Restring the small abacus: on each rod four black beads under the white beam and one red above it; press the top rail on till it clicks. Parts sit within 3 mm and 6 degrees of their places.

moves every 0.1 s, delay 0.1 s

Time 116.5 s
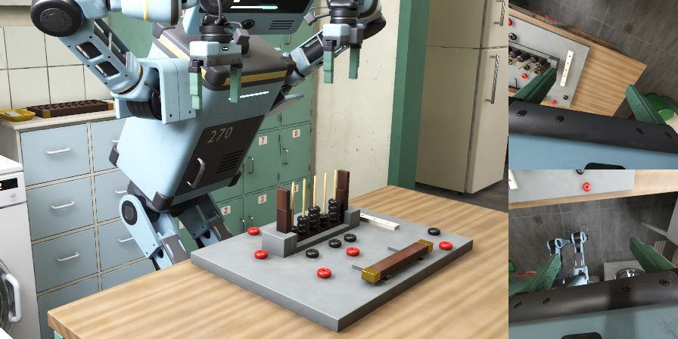C515 R483544549499600500439500421110e407494541 L556537595500600500561500580110e581501665

hold
B500499499
B501496497
B502491494
B503486490
B505482487
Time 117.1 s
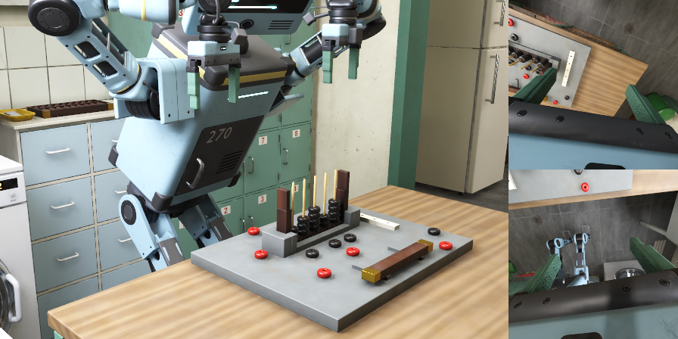C515 R482544548499600500438499422110e406494540 L555537593500600500561500579110e580501662

B506478485
B506475482
B506471480
B507469478
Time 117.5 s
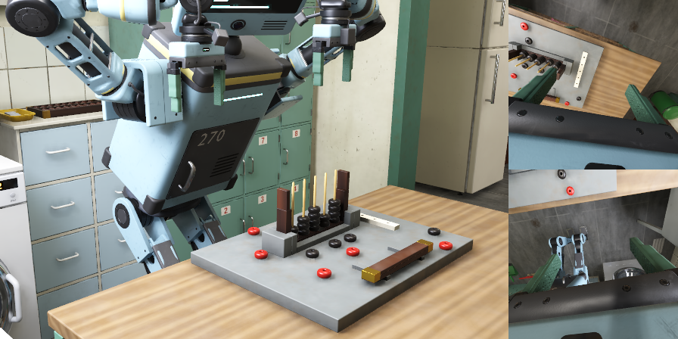C515 R473544538499600500434500424110e397494534 L548537580500600500565500576110e577501648

B507467476
B508465475
B508463474
B509462473
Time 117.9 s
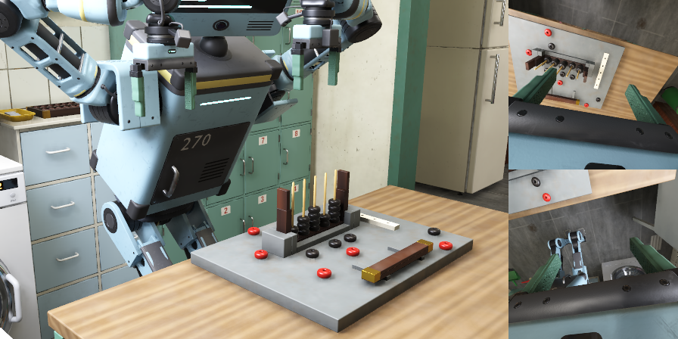C515 R458544525499600500429500429110e382494526 L536537561500600500570500571110e569501627

B509462473
B508463474
B508464474
B508465475
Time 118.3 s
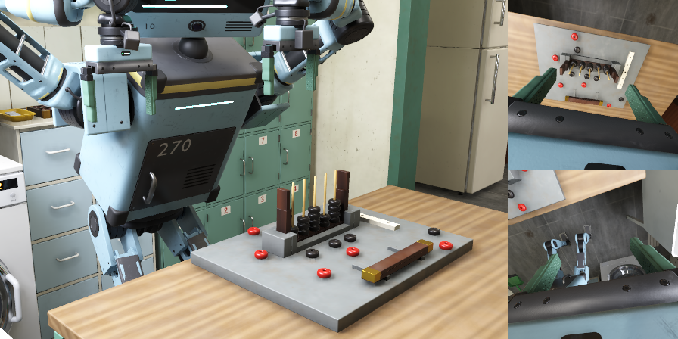C515 R440544510499600500424500435110e364494518 L521537540500600500576500565110e559501604

B507467477
B507469478
B507472480
B506475482
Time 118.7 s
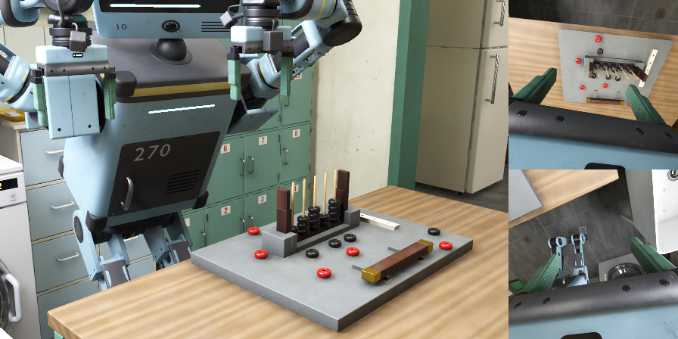C515 R423544499500600500419500441110e348494513 L505537523500600500580499560110e549501584

B505479485
B504483488
B503487491
B502492494
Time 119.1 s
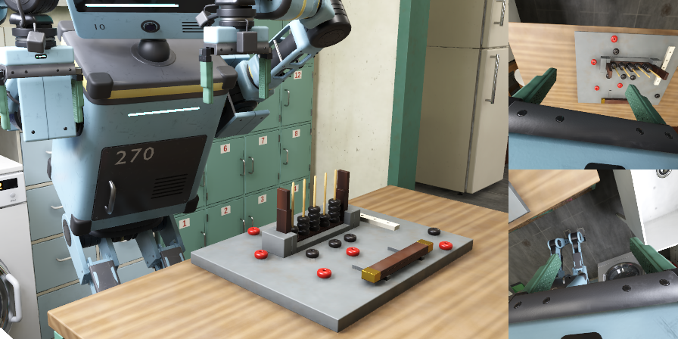C515 R411544492500600500416500445110e337494510 L495537512500600500583499556110e541501571

B501496497
hold
hold
hold
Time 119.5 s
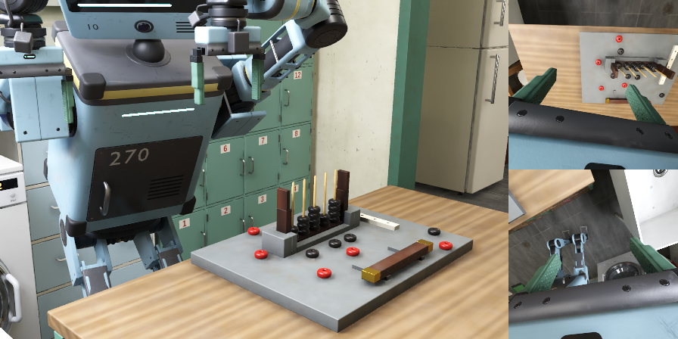C515 R408544491500600500416500446110e335494509 L492537510500600500584500555110e539501568

hold
L510506498500495500460
L521513497500489500460
L531524496500484500460
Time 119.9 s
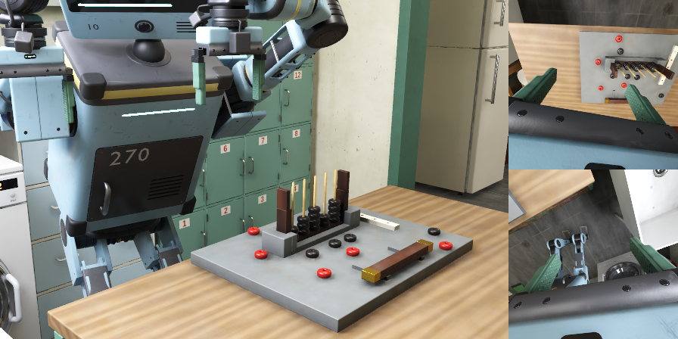C515 R408544491500600500416500446110e335494509 L494538509500600500582500557103e540501568

L536532495500482500460
L537537495500481500466
L535539495500482500500e519517510
L532541496500483500500e517517509
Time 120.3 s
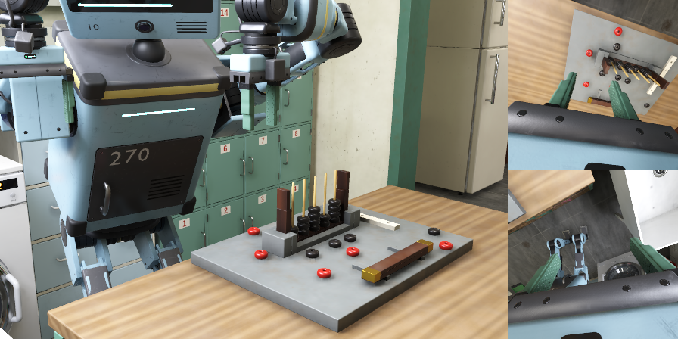C515 R409544491500600500416500446110e335494509 L509551507500600500565500576046e549508572

L530543496500484500500e516518508
L529545496500485500500
L526545496500486500500
L523547497500488500500
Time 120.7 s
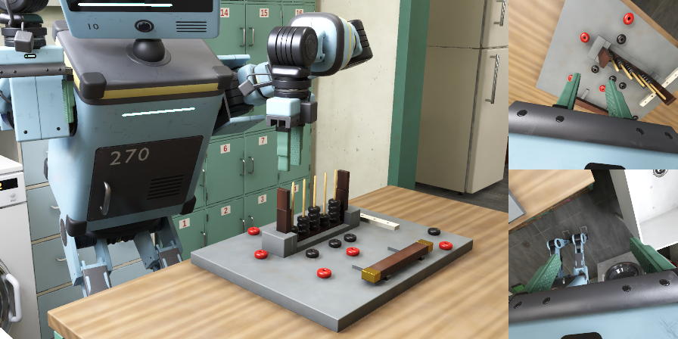C515 R409544491500600500416500446110e335494509 L522570506500600500544500590040e556516575

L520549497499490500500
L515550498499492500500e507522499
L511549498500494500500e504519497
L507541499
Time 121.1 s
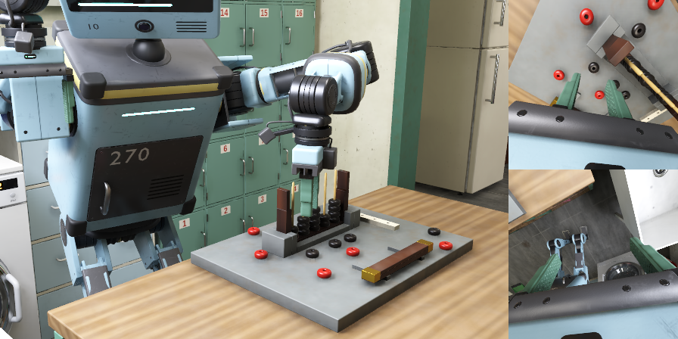C515 R409544491499600500416500446110e335494509 L530591505500600500529500596040e560527575

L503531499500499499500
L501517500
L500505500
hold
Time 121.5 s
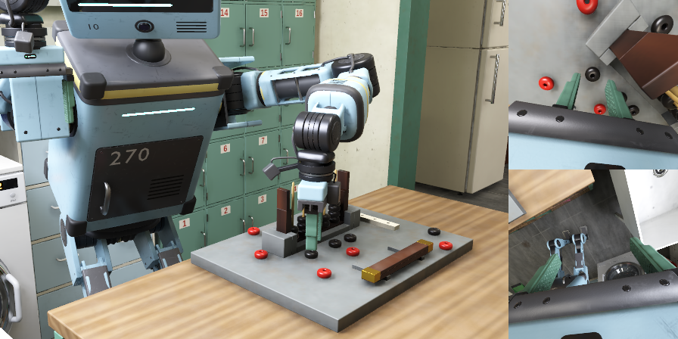C515 R409544491499600500416500446110e335494509 L532605504500600501526499596040e561533574

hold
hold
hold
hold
